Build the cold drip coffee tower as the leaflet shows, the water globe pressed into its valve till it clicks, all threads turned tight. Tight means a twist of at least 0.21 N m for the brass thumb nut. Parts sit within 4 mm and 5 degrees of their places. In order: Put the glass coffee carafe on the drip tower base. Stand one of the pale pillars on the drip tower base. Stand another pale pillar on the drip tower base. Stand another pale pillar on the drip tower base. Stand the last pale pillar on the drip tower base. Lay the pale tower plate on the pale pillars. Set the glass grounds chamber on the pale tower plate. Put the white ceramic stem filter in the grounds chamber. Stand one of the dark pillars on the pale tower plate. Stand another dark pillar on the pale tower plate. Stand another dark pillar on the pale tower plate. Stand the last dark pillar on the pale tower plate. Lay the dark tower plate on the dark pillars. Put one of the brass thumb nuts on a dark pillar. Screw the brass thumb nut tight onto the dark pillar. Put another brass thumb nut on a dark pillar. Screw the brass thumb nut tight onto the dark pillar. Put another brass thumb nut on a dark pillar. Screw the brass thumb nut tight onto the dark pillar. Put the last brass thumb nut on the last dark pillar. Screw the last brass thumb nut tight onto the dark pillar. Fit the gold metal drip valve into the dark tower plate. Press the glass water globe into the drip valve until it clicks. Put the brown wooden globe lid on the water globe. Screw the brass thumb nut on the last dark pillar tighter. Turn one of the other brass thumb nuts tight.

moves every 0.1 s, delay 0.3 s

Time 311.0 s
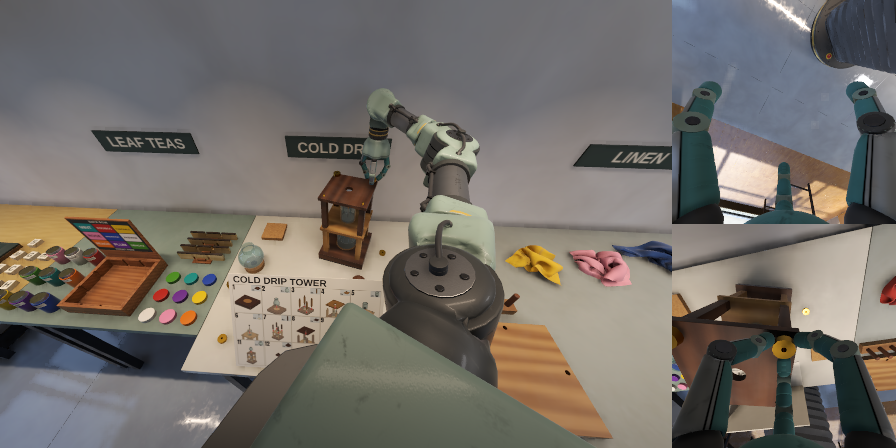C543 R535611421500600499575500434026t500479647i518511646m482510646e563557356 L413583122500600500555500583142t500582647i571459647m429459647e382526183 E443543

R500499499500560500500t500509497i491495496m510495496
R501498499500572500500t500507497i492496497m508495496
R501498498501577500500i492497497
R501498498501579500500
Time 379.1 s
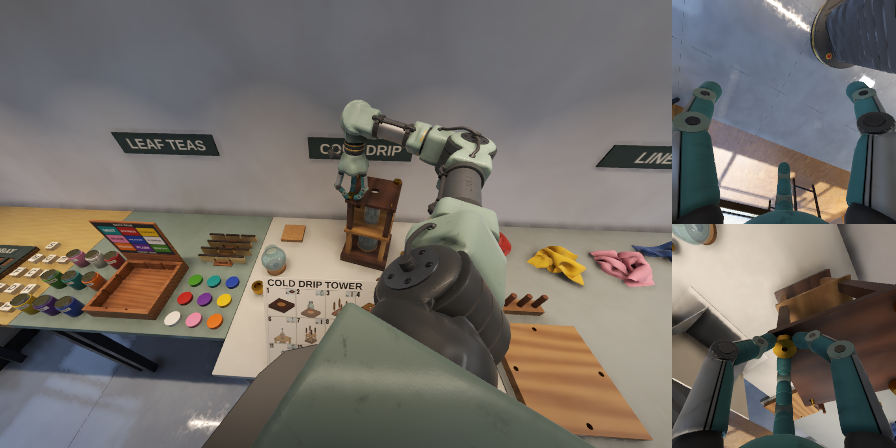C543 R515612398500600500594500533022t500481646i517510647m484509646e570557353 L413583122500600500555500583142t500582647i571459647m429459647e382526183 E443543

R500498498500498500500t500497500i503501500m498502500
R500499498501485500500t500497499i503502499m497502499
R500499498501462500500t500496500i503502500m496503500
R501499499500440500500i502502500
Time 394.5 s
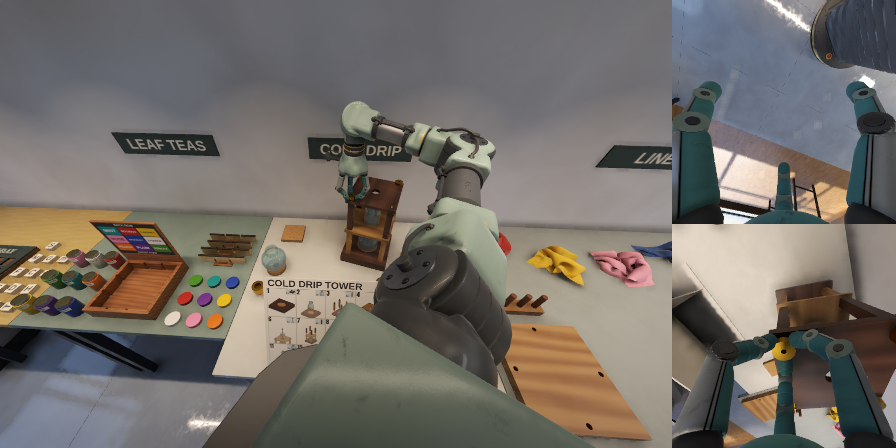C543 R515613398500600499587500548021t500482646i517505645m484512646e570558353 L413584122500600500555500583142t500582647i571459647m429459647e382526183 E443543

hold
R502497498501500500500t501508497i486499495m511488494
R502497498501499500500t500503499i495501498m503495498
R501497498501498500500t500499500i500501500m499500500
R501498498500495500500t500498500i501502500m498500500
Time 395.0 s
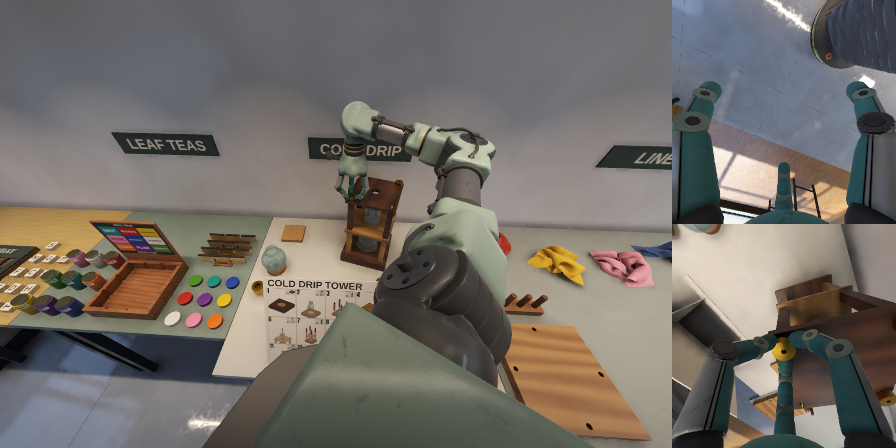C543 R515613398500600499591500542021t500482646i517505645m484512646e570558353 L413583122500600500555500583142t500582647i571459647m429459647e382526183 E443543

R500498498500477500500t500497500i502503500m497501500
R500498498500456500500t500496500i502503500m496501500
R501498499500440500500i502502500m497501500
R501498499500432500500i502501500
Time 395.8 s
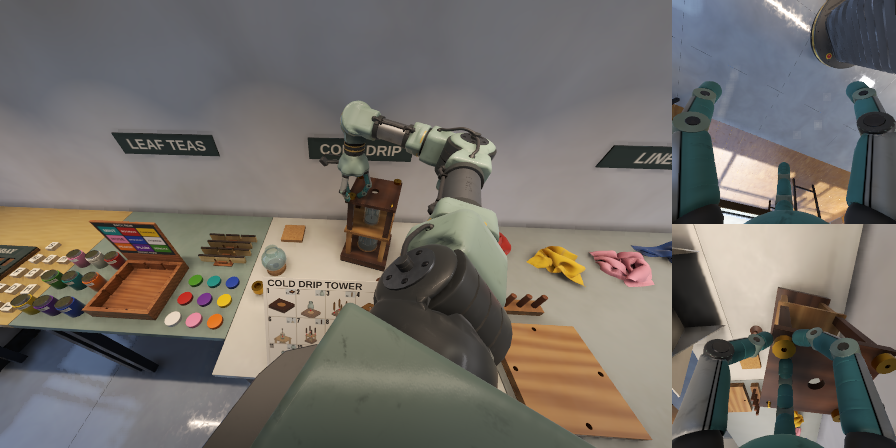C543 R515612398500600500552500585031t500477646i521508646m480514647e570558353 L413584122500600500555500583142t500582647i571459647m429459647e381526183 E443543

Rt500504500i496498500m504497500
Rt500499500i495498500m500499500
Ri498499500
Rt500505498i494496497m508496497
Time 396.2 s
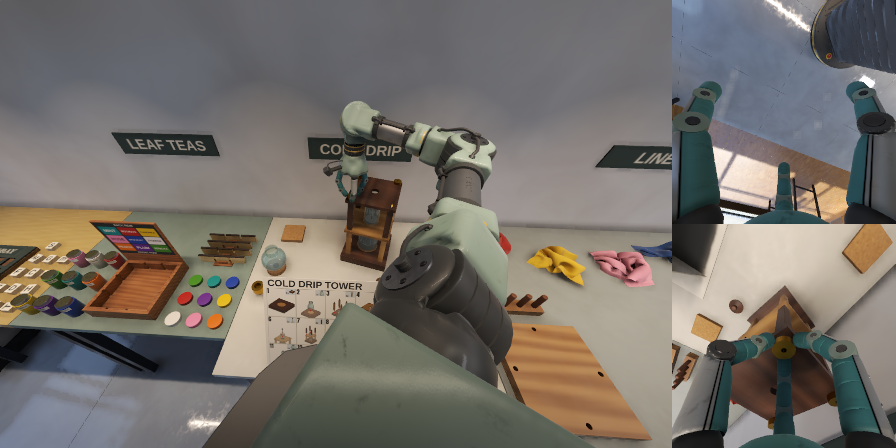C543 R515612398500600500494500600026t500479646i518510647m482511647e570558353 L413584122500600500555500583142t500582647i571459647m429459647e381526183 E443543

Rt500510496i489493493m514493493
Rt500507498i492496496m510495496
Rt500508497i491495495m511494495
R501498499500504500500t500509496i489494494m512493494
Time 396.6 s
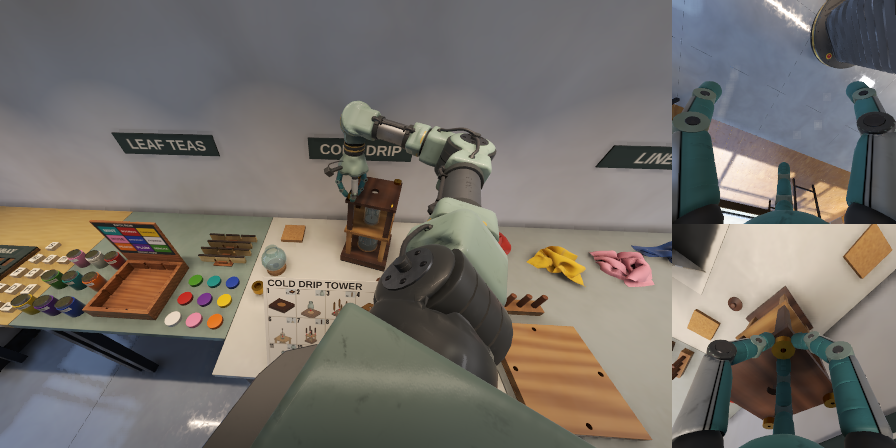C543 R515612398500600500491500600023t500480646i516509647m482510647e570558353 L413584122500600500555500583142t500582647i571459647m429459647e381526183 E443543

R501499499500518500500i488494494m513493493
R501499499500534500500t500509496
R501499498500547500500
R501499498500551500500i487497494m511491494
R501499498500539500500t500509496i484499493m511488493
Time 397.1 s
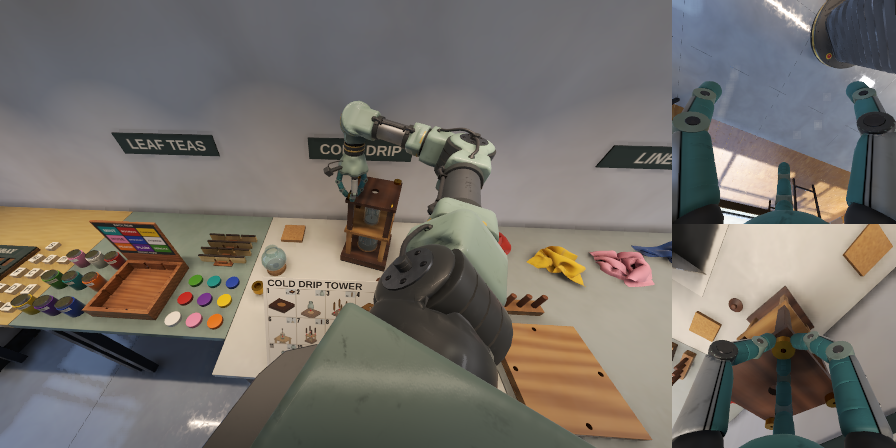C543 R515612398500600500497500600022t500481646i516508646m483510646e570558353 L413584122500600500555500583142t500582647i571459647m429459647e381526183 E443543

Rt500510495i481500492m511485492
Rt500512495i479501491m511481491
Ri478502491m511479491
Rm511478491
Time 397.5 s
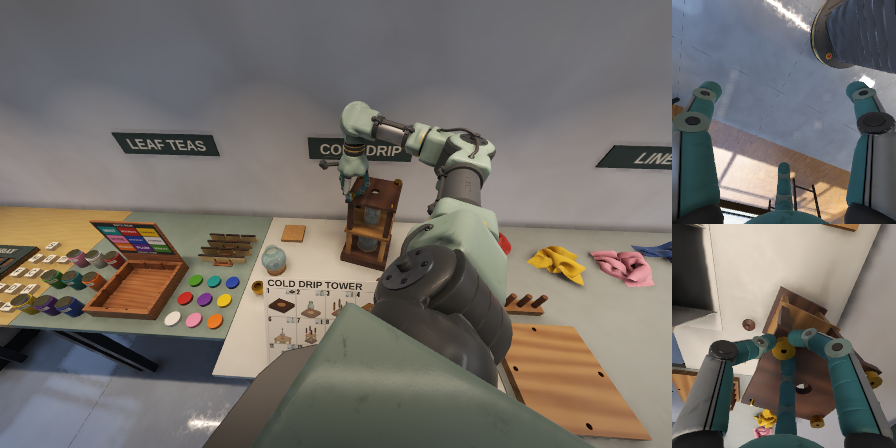C543 R515612398500600500545500589021t500482646i518503646m487515646e570558353 L413584122500600500555500583142t500582647i571459647m429459647e382526183 E443543

Rt500512494i477503491m510477490
hold
R501498499500508500500t501513494i477505491m510476490
R501498499500519500500
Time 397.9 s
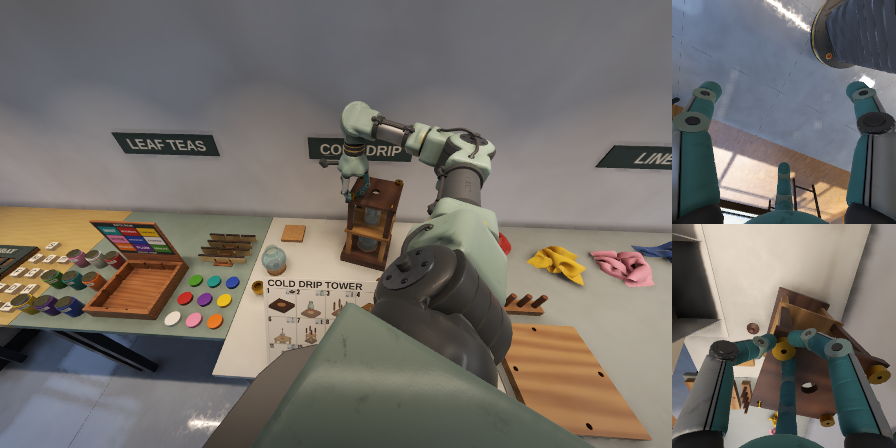C543 R515612398500600500551500586021t500482646i517503645m487515646e570558353 L413584122500600500555500583142t500582647i571459647m429459647e382526183 E443543

R501499498500524500500
R501499498501518500500t501515493i483496492m508477490
R501499497501510500500
Rt501516492i497491497
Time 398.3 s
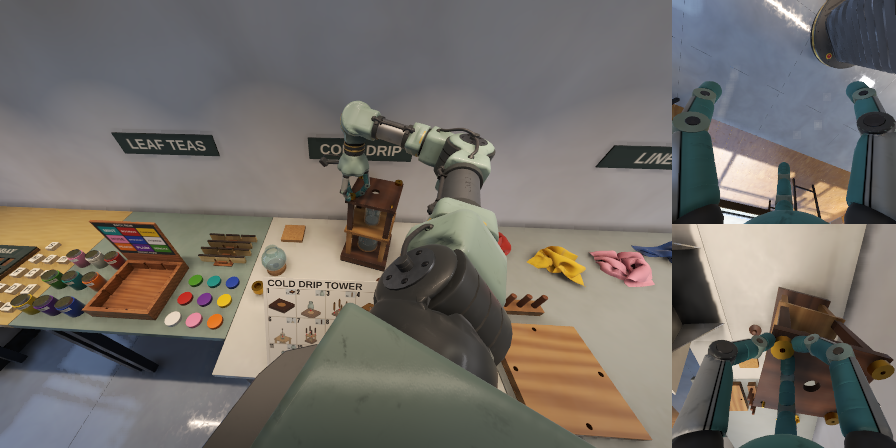C543 R515612398500600499560500580021t500480646i513511646m487513646e569558353 L413584122500600500555500583142t500582647i571459647m429459647e382526183 E443543

Rt501517492i500491498
Ri500491499m507479491
hold
Rt500514494i498495499m508488494
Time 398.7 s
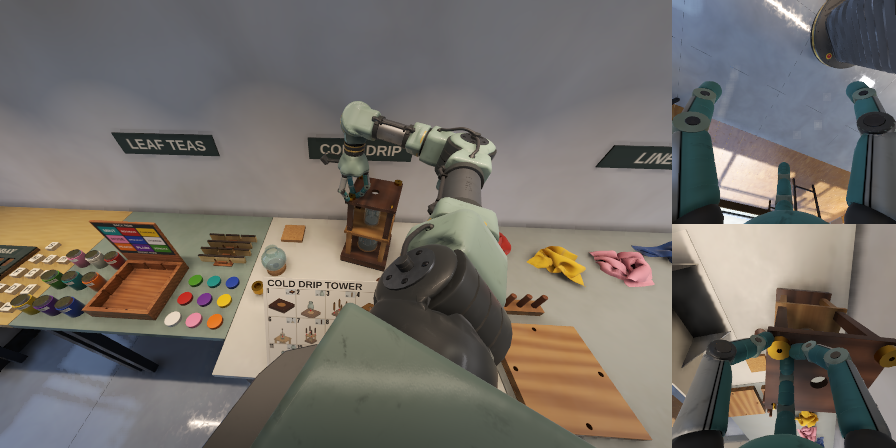C543 R515612398500600500569500572019t500478647i505512643m488511645e570558353 L413583122500600500555500583142t500582647i571459647m429459647e381526183 E443543

Rt500505498i500498499m502495498
Rt500499500i500500499m499500500
Rt500498500i502501500m497500500
Rt500497500i503501500m496500500
Rt500496500i504501500m495501500
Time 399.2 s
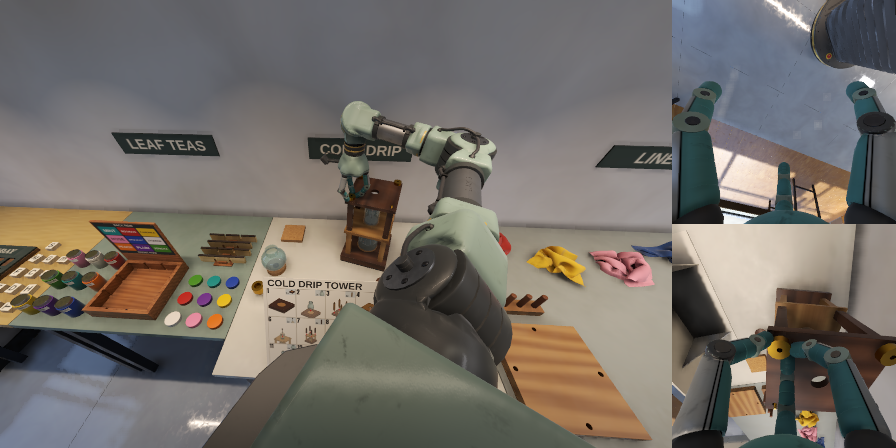C543 R515612398500600500569500572020t500477647i506513644m488512645e570558353 L413584122500600500555500583142t500582647i571459647m429459647e381526183 E443543

Rt500493500i514504502m489503501
Rt500497500i517505503m488502501
Ri518504503m492501501
R501498499i509499501m497500500
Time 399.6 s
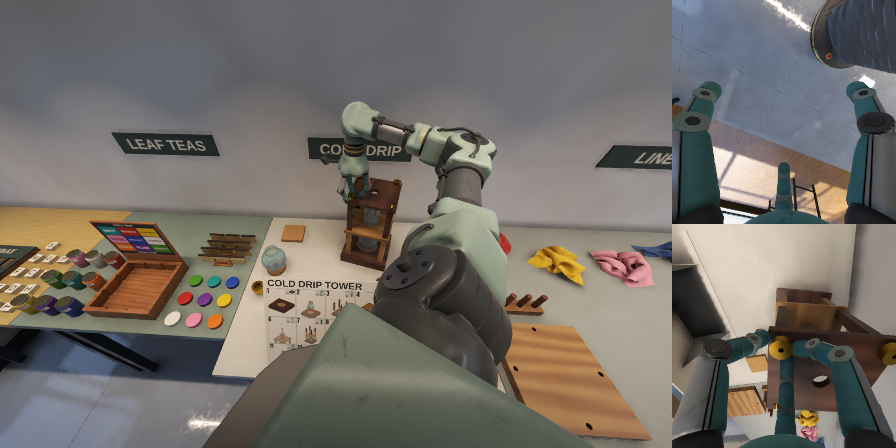C543 R515613398500600500569500572028t500473647i509515643m484514646e570558353 L413583122500600500555500583142t500582647i571459647m429459647e381526183 E443543

R501497499i502497500
R501494499
R501488499i498498500
R501481499
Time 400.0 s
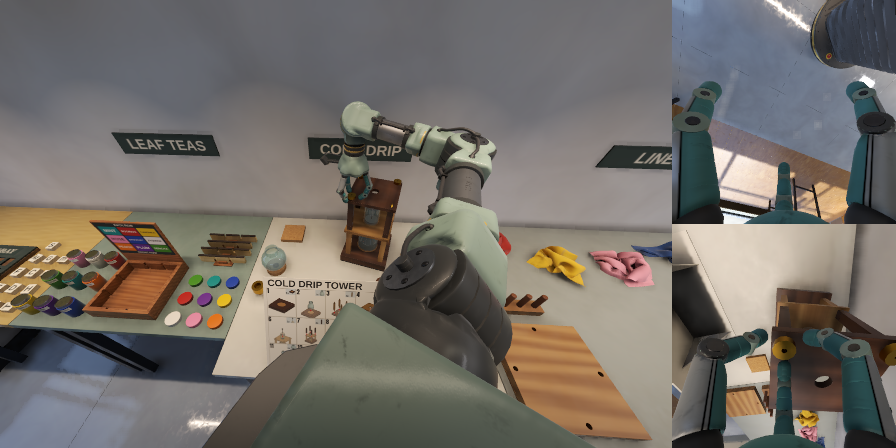C543 R515613398500600500569500572045t500471647i527517646m475515646e570558353 L413584122500600500555500583142t500582647i571459647m429459647e381526183 E443543

R504474499500499500500
R522474502500494500500
R544476507500487500500e522477488
R562481510500480500500e530470482
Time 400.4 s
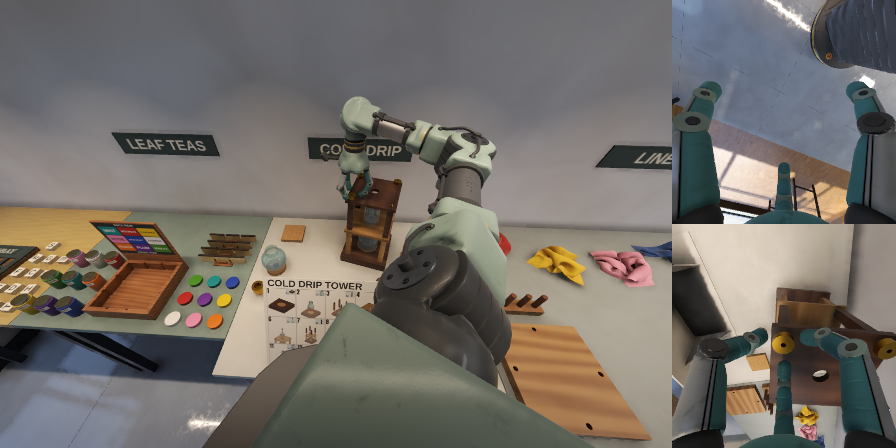C543 R515609398500600500569500572043t500471647i525515646m475515646e570558353 L413584122500600500555500583142t500582647i571459647m429459647e381526183 E443543

R570484511500473500500e531473479
R572487511500466500500
R571491510500460500500
R567496510500455500500
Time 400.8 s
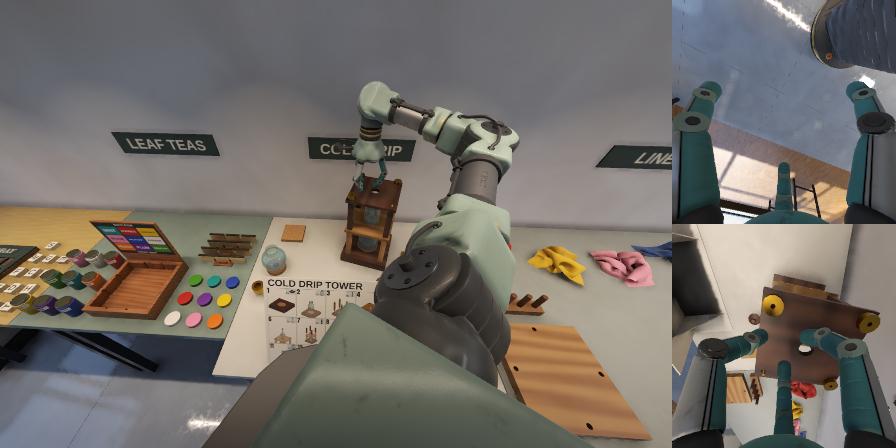C543 R529602401500600500558500582042t500471647i525515646m475515646e575551350 L413583122500600500555500583142t500582647i571459647m429459647e382526183 E443543

R561499509500452500500
R554504507500451500500
R546507505500451500500
R537509503500456500500e507507495
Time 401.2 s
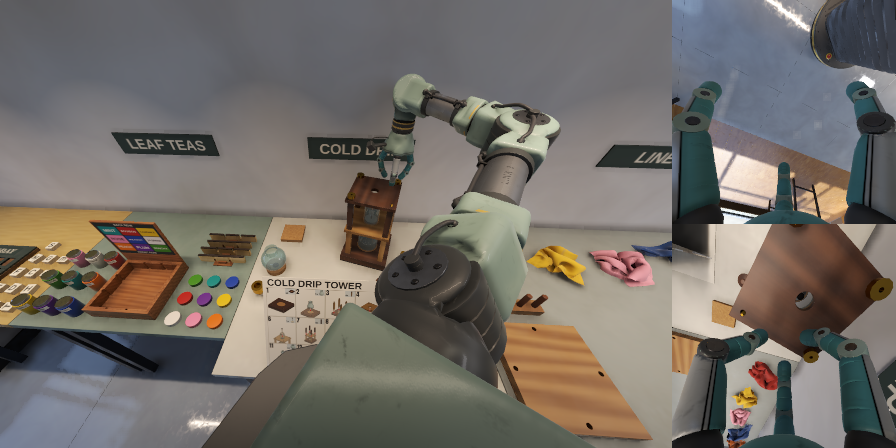C543 R551599405500600500518500598042t500471647i525515646m475515646e584544343 L412583122500600500555500583142t500582647i571459647m429459647e381526184 E443543

R527508502501463500500e505509498
R516506501501476499500
R508502500500487499500
hold
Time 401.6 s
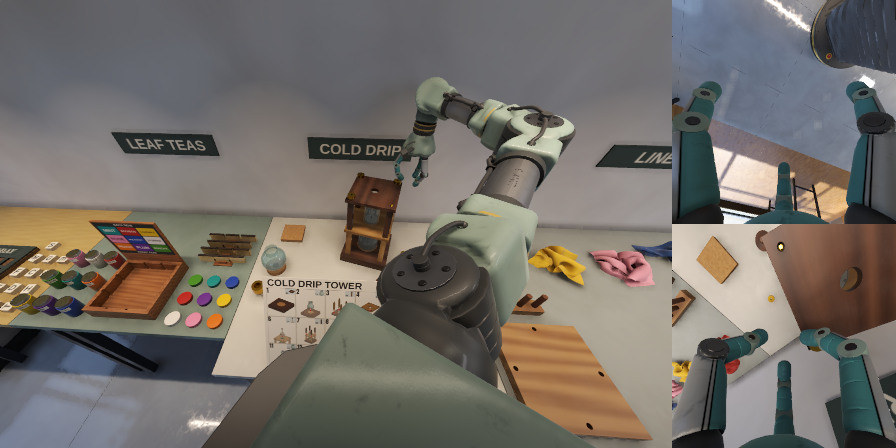C543 R565602407499600500466500594042t500471647i525515646m475515646e588544340 L412583122500600500555500583142t500582647i571459647m429459647e381526184 E443543

hold
hold
hold
R500499498 B496498500
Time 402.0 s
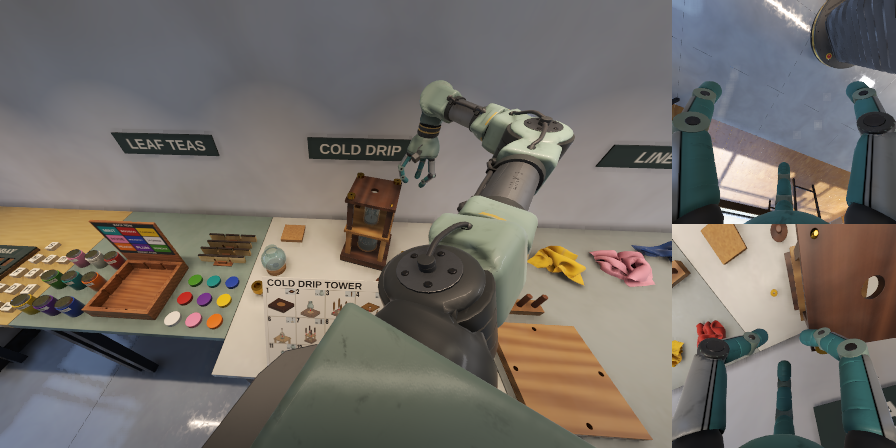C543 R568603407500600500452500588042t500471647i525515646m475515646e588546340 L412583122500600500555500583142t500582647i571459647m429459647e381526184 E443543

B486491500
B473483500
B462478500
B458476500
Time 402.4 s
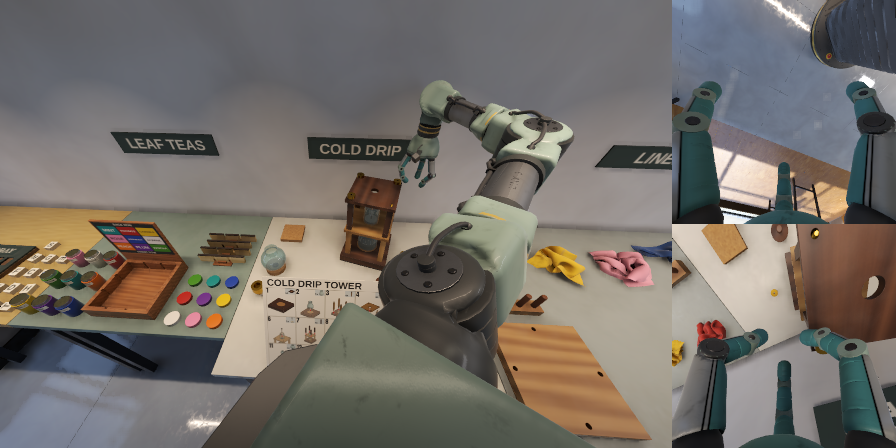C543 R569603407501600499452501587042t500471647i525515646m475515646e589546340 L413583122501600500555500583142t500582647i571459647m429459647e382526184 E443543

B462478500
B472484500
B487493500
hold
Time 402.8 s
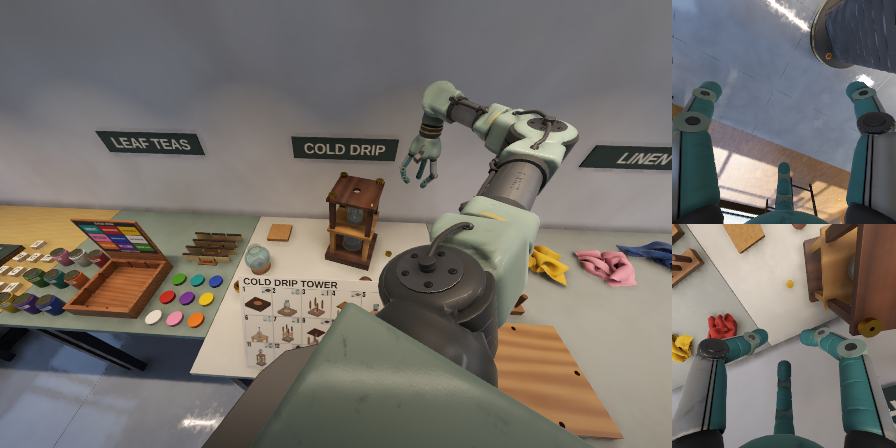C543 R569603407500600500452500588042t500471647i525515646m475515646e586546339 L413583121500600500555500583142t500582647i571459647m429459647e379525182 E443543

hold
hold
hold
hold
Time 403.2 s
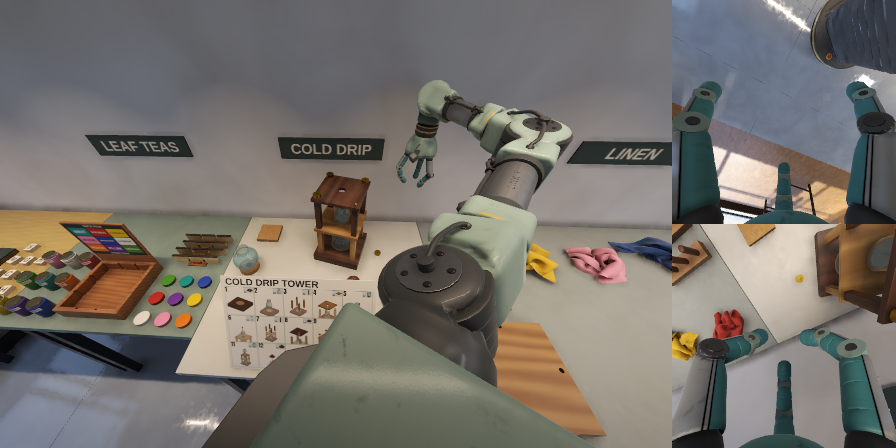C543 R566603407500600500452500587042t500471647i525515646m475515646e586546340 L410583122500600500555500583142t500582647i571459647m429459647e379527184 E443543

hold
hold
hold
hold
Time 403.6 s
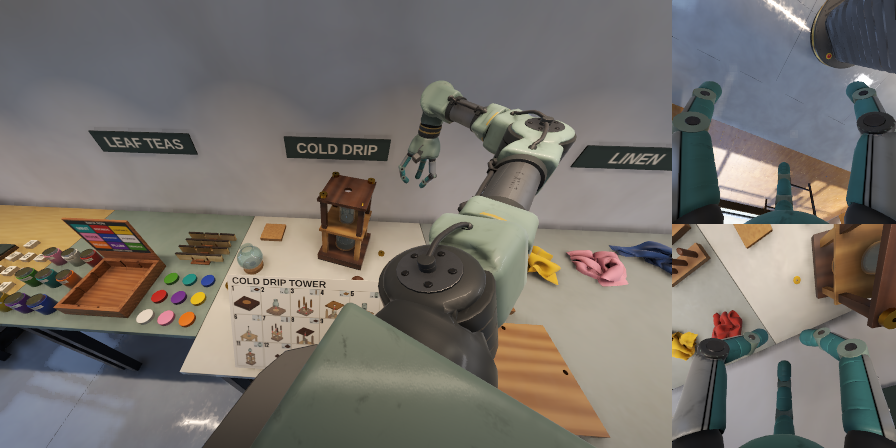C543 R569603407500600500452500588042t500471647i525515646m475515646e589546339 L413583122500600500555500583142t500582647i571459647m429459647e382526183 E443543

hold
hold
hold
hold
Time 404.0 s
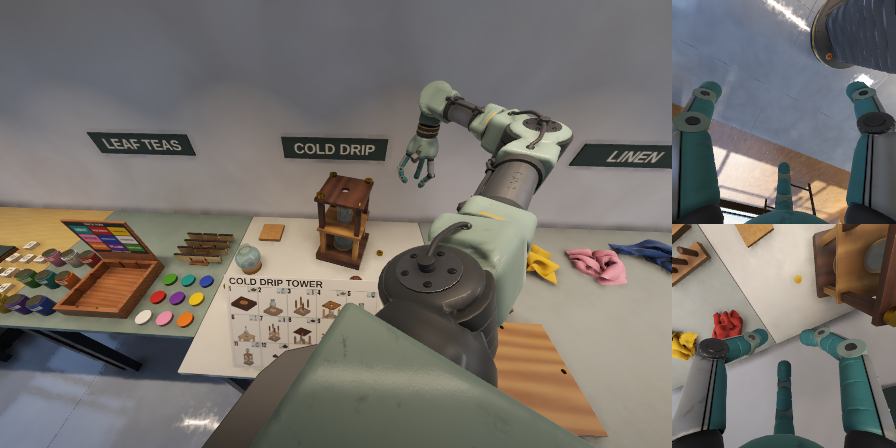C543 R568603407500600499452501588042t500471647i525515646m475515646e588546340 L412583122500600500555500583142t500582647i571459647m429459647e381526184 E443543

R501506497500492500500
R498515495500483500500
R494532494500470500500 L498500499
R492546493500460501500
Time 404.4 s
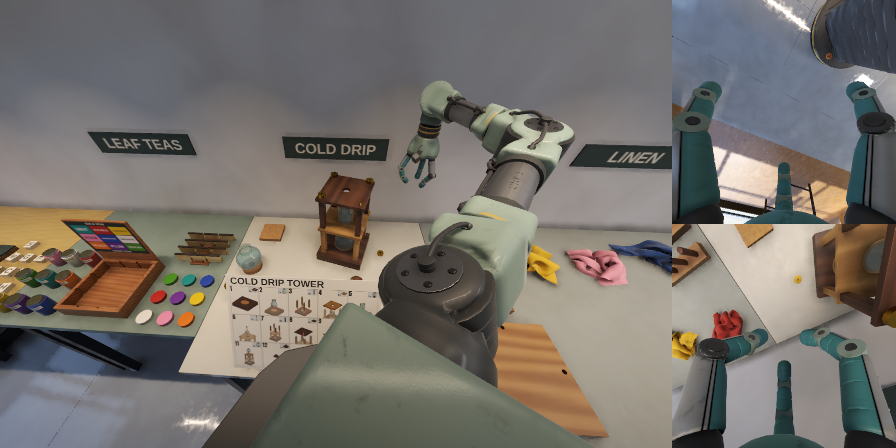C543 R568603407500600500451500587042t500471647i525515646m475515646e588546340 L413583122500600500555500583142t500582647i571459647m429459647e381526184 E443543

R490559492500453501500
R490566492500451501500
R489570492500452500500
R489571493501454500500
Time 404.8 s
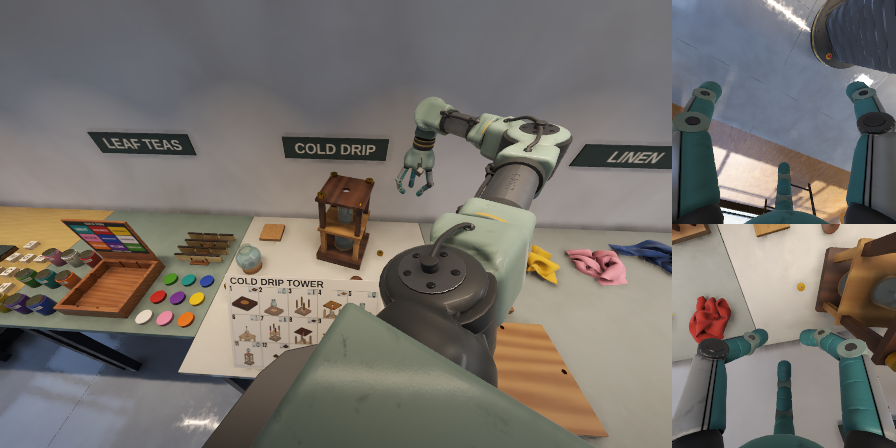C543 R567614406500600499426501567042t500471647i525515646m475515646e589548339 L412583122500600500555500583142t500582647i571459647m429459647e381526184 E443543

R487571493501456500500
R486570493501458501500
R485570493500461501500
R485570494500465500500
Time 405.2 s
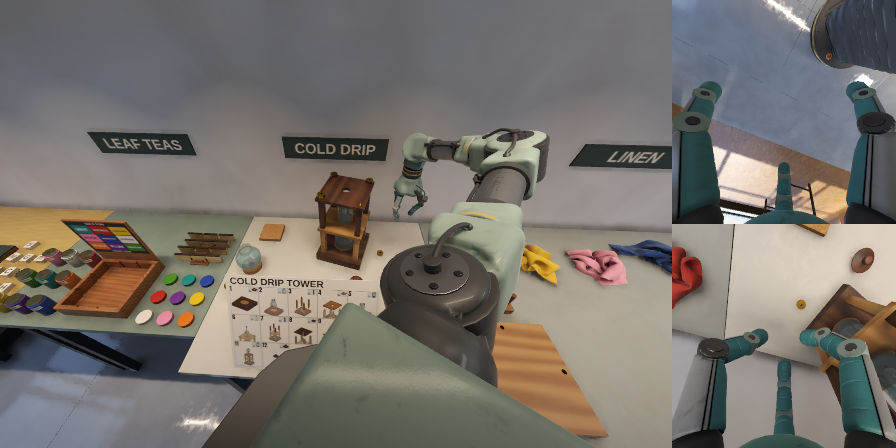C543 R563638404500600499402500520042t500471647i525515646m475515646e586552342 L412583122500600500555500583142t500582647i571459647m429459647e381526184 E443543

R483570495501470500500
R483568496501476500500
R483561496501484500500
R485550497e462532513
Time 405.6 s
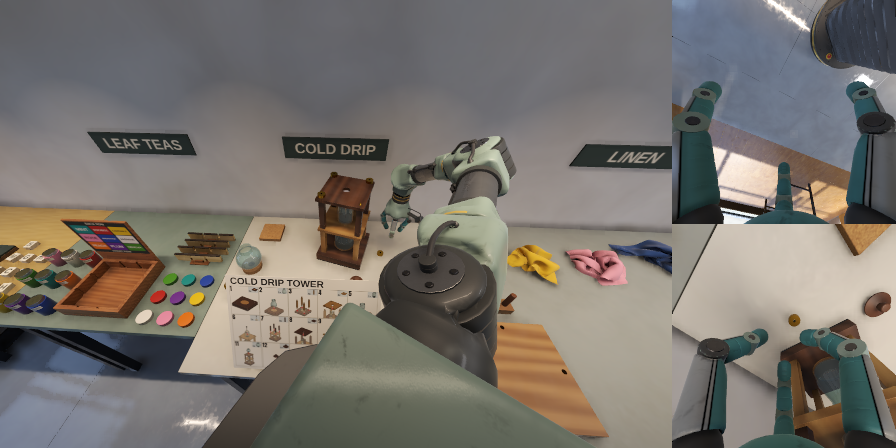C543 R558661402500600499403500477042t500471647i525515646m475515646e578558349 L412583122500600500555500583142t500582647i571459647m429459647e381526184 E443543

R490531497
R495515499
hold
hold
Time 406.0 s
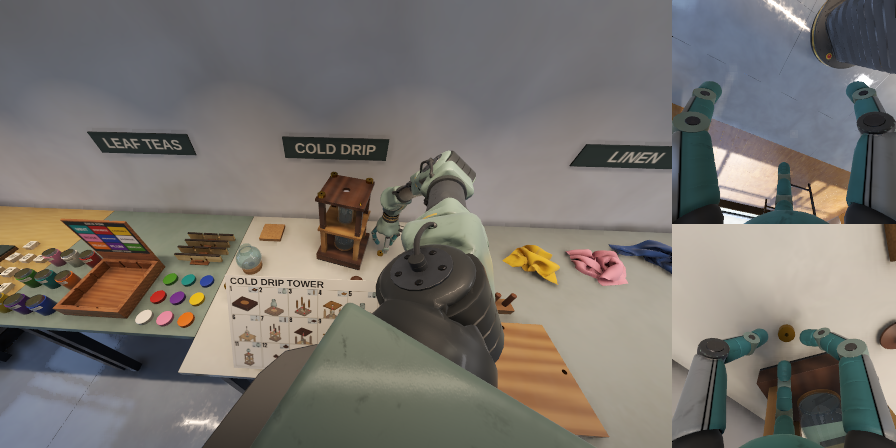C543 R552681401500600499408500461042t500471647i525515646m475515646e565569354 L412583122500600500555500583142t500582647i571459647m429459647e381526183 E443543

hold
hold
hold
hold
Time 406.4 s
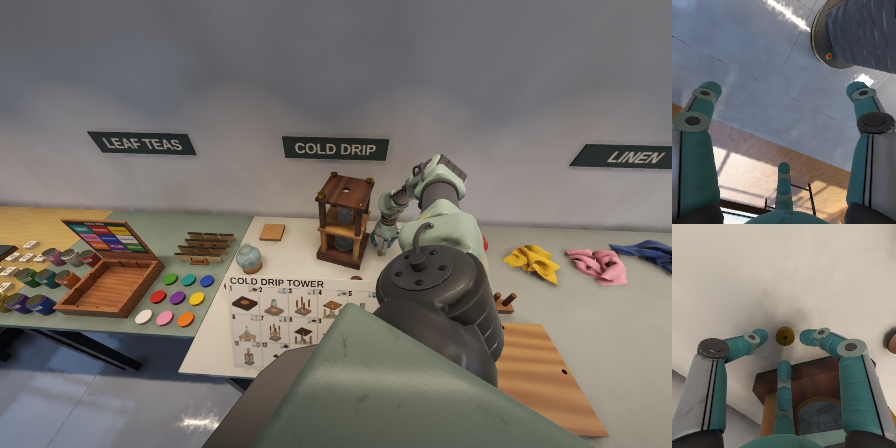C543 R552683401500600500408500460042t500471647i525515646m475515646e561572355 L412583122500600500555500583142t500582647i571459647m429459647e381526184 E443543

R499497499
R499497499
R499497499
hold
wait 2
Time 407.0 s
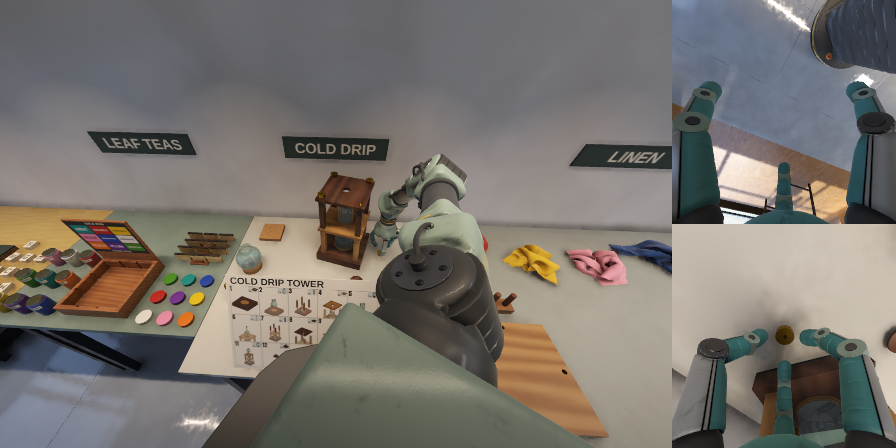C543 R551683401500600500408500460042t500471647i525515646m475515646e561572355 L412583122500600500555500583142t500582647i571459647m429459647e381526184 E443543

R499508499
R499517499
R499521499501499500500
R500518499
R500513499
R500509499500500500500
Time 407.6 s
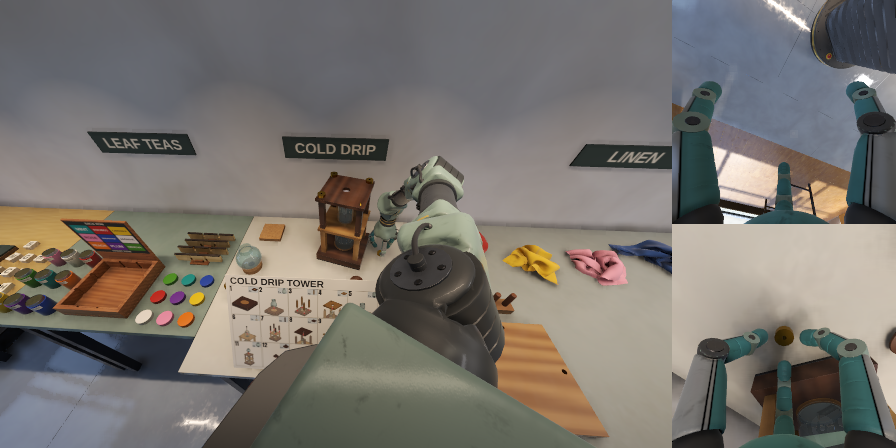C543 R551685402500600500408500460042t500471647i525515646m475515646e560574356 L412583122500600500555500583142t500582647i571459647m429459647e381526184 E443543

hold
hold
hold
Rt500506499i497498500m503498500
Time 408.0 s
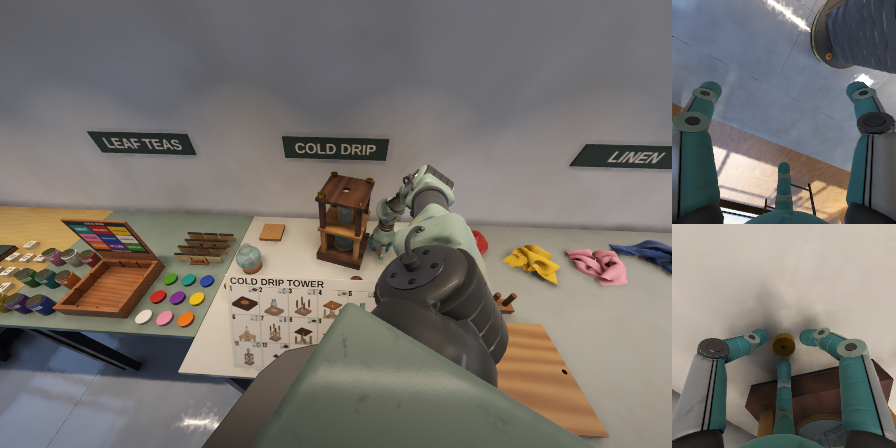C543 R551691401500600500408500460042t500471647i525515646m475515646e557579355 L412583122500600500555500583142t500582647i571459647m429459647e382526183 E443543

hold
Rt500506499i497497500m503497500
Rt500505500i496498500m504498500
Rt500504500i496498500m504498500
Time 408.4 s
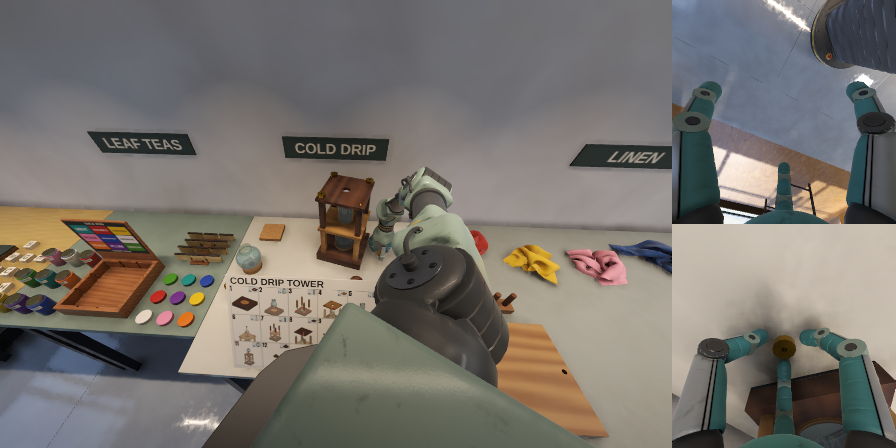C543 R551692402500600500408500460041t500472647i524515646m475515646e556580355 L412583122500600500555500583142t500582647i571459647m429459647e381526184 E443543

Rt500504500i496498500m504498500
Rt500504500i496498500m504498500
Rt500504500i496498500m504498500
Rt500499500i501500500m504497500
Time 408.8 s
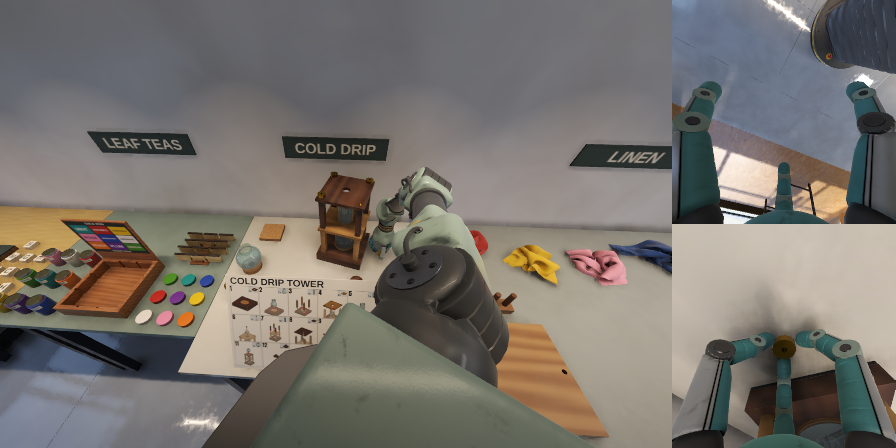C543 R551692402500600500408500460029t500479646i520512646m480512646e556580355 L412583122500600500555500583142t500582647i571459647m429459647e381526184 E443543

Rt500502498i497497498m503498498
Rt500506497i492495496m507495496
Rm506496496
hold
Ri493496497
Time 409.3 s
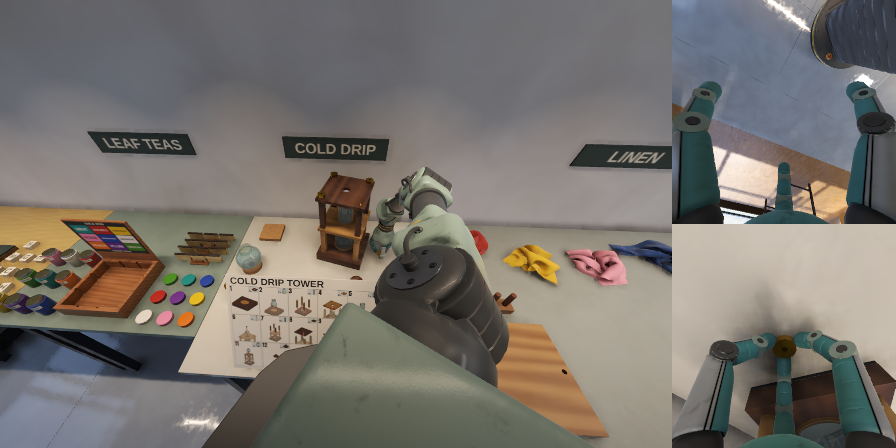C543 R551692402500600500408500460025t500480647i519511647m483510647e556579356 L412583122500600500555500583142t500582647i571459647m429459647e381526184 E443543

hold
hold
R500495499t500506497m506496497
R500491499i493495496m507496497
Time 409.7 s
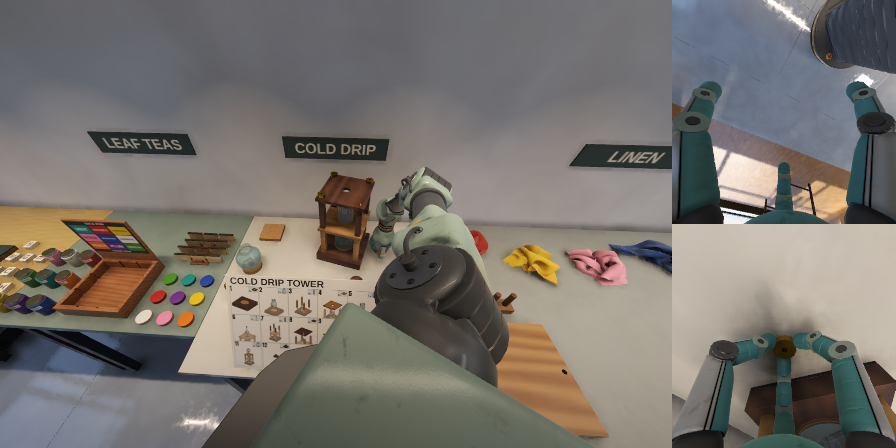C543 R551692402500600500408500460023t500481646i517510646m483510646e556580355 L412583122500600500555500583142t500582647i571459647m429459647e381526184 E443543

R501485499t500507497i492495496
R500479497500498502500
R501469489500491508500m507495497
R500459480499480514500i492494496
R497449470497468516500m508495496
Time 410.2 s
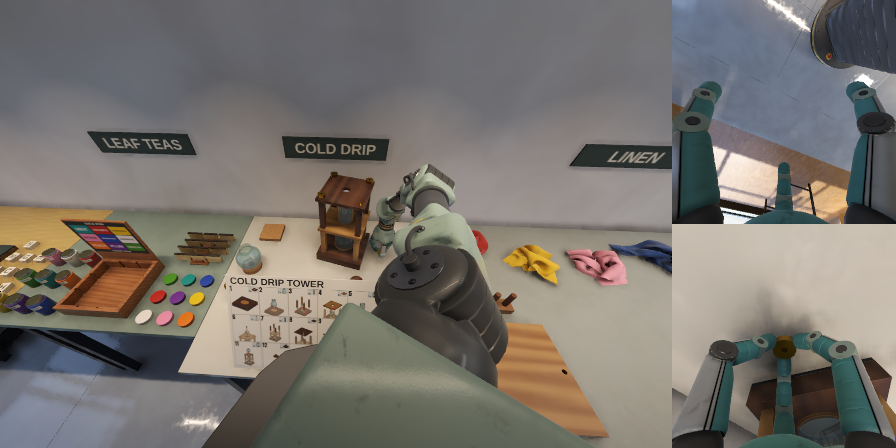C543 R551689402500600500408500460022t500482646i517510646m483510646e557578355 L412583122500600500555500583142t500582647i571459647m429459647e382526183 E443543

R492443463496459514500t500508497i491494496m509495496
R487439459497453511500i491493496
R483437458498449509500
R480436460499448507500m509494496
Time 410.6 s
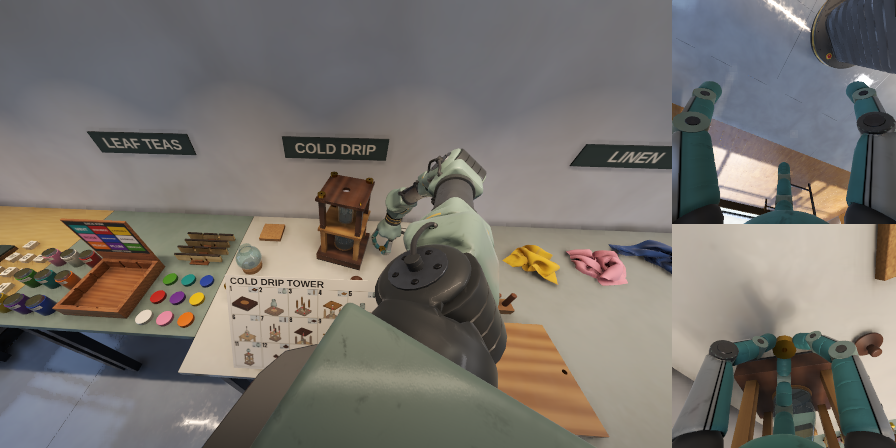C543 R550677395487599496421488440022t500482646i517510646m483510646e569567353 L412583122500600500555500583142t500582647i571459647m429459647e381526183 E443543

R478437463500448505500
R479444469502453504500
R482454476502461503500
R488469485502475502500
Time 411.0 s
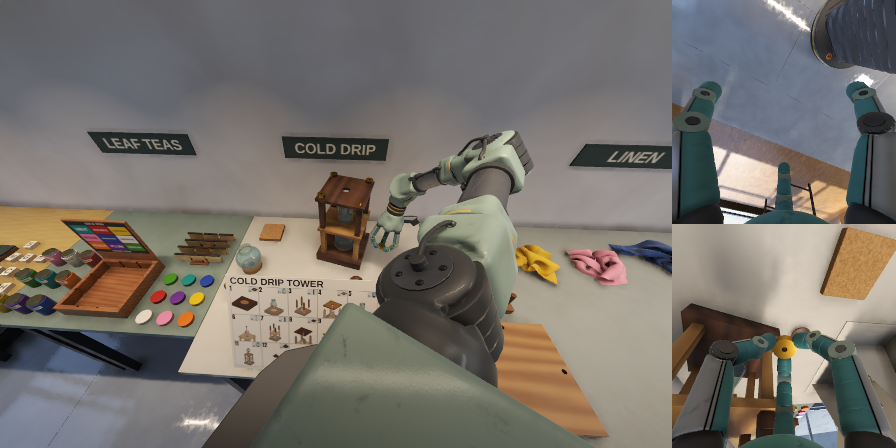C543 R544657382483597486466480408022t500482646i517510646m484510646e582555346 L412583122500600500555500583142t500582647i571459647m429459647e381526184 E443543

hold
hold
hold
hold
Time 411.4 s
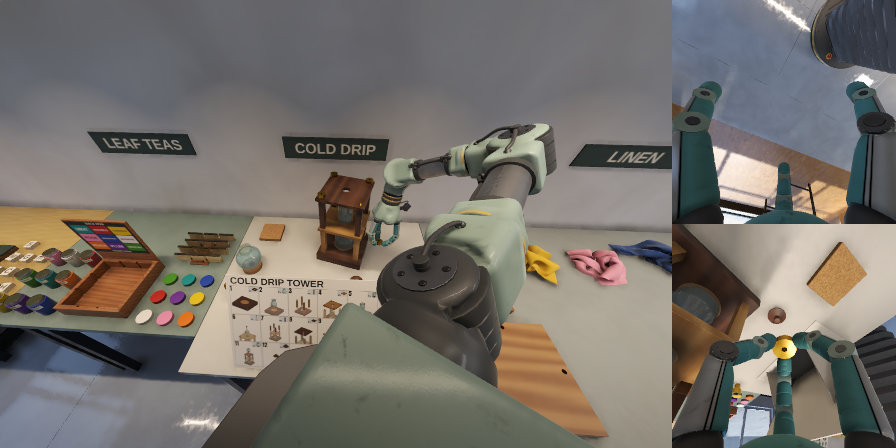C543 R539643375487597482506482402022t500482646i517509646m484510646e587549341 L412583122500600500555500583142t500582647i571459647m429459647e381526184 E443543

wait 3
R500499498
Ri490494495m507494496
R500499498
hold
hold
